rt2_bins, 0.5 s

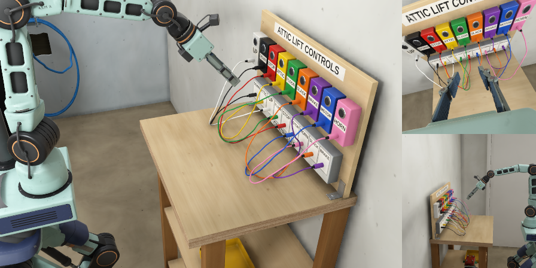R 590 -4 292, 67 0 -74, 0 -100 0, 55. Base. Camera 159 -1032 823, 27 79 -55, 95 -32 0

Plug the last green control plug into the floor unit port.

0 125 128 131 128 128 128 152 128 128 128
